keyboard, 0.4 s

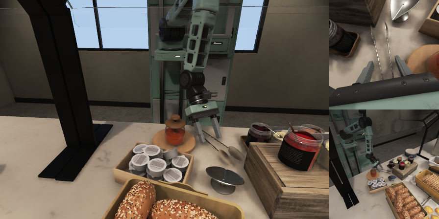R 163 346 511, 26 77 -59, -91 0 -41, 60. Camera 368, 0 42 91, 100 0 0

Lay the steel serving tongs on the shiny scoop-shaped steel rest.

> a1 x60
